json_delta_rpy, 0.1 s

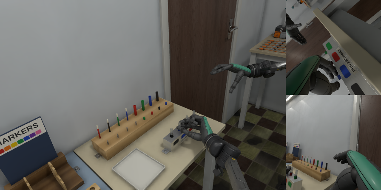R 488 -127 141, 31 79 -53, 69 19 70, 96, tips 15 -12 123, 21 106 124, 4 106 125, -13 107 122, -28 104 102. L 495 183 73, 97 24 -1, -24 97 5, 13, tips 15 -33 125, 24 -61 125, 6 -60 125, -10 -41 64, -21 -40 58. Base. Camera 114 709 610, 64 -57 -51, -70 -70 -10

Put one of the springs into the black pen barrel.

{"left": {"position": {"x": -0.1, "y": -0.1, "z": 12.7}, "grip": 0.21, "thumb": {"thumb_x": 0.0, "thumb_y": 1.3, "thumb_z": 0.0}, "index": {"index_x": 0.0, "index_y": -2.6, "index_z": 0.0}, "middle": {"middle_x": 0.0, "middle_y": -3.7, "middle_z": -0.1}, "ring": {"ring_x": 0.0, "ring_y": 0.1, "ring_z": 1.1}}}
